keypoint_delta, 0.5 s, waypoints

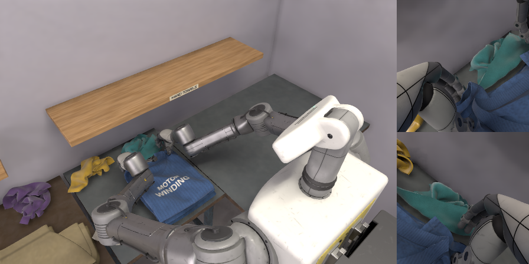R -167 1076 1058, -11 99 12, -67 -16 72, 44, tips 14 20 134, 25 81 135, 7 80 135, -11 81 132. L -311 1074 921, -9 99 13, 58 16 -80, 30, tips 14 -25 134, 24 -70 135, 7 -71 135, -11 -67 131. Base. Camera 1139, 0 67 74, 100 0 0

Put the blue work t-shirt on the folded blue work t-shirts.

R496501503497500505504501499t500503501i500499500m500500500r500500500 L495506504491498510503501492t501497500i501498501m500500500r500500500 B500500500
